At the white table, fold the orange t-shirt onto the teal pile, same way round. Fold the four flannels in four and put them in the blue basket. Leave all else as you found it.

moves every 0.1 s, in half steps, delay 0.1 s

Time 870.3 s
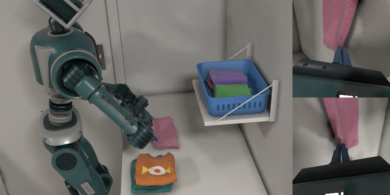C529 R490768631559581504580441507005e478709558 L486767678559581507420559494005e393724719

hold
R498500500502500498519 L498500498500500500519
R498502502502500496500 L496500496500500498500
hold
L498498498
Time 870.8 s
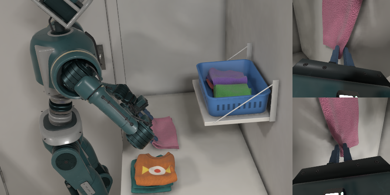C529 R489768631560580505580440506024e477709558 L485767677559580507420560494024e392724718

hold
hold
hold
R492492499500500502500 L494494499500500502500
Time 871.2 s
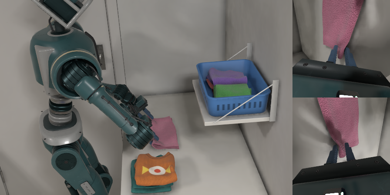C529 R489768631560580505580440506024e477709558 L485767677559580507420560494024e392724718

R484484499500500504500 L486486499502500504500
R482472498499498508500 L482474498501500508500
R484462499501498512500 L484464499499498512500
R492456497501498516500 L494458503499498516500
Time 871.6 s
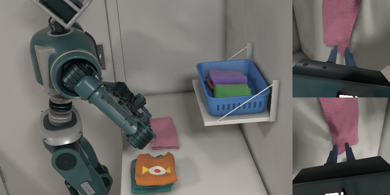C529 R486763631556583506583444507024e478708557 L482762677555583508417556493024e392724719

R498458496503498516500 L500458504497500516500
R504464496503498512500 L506464505497502514500
R506476497501498510500 L506476505497502510500
R506486499 L506486503
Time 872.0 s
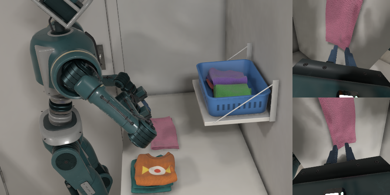C529 R486756630547588507588452507024e480704554 L483755678547588506412547493024e398724719

hold
hold
hold
R502500502498494500540 L504500504498496504536
R503500506494488499540 L509498511493492507500
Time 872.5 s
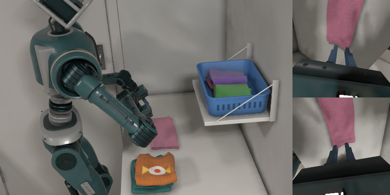C529 R487755630546588507588453508024e481704554 L483754678546588505412547493025e399724719

R509498509490480501540 L515496515489488511500
R511496513488472501533 L518496520485486515500
R511496515486470501500e525476514 L522494520482484517500
R511498515486470501500 L522494522484482517500
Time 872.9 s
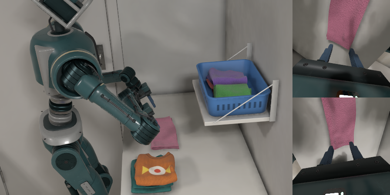C529 R488755632545589508585454525059e484700556 L486754682538592501409538481060e404724718

R513498515486470501500 L520494520485482515500
R511500515486470501500 L520496520485484515500
R511498515486470499500 L520496520482484517500
R513498515486470501500 L520496520482482517500
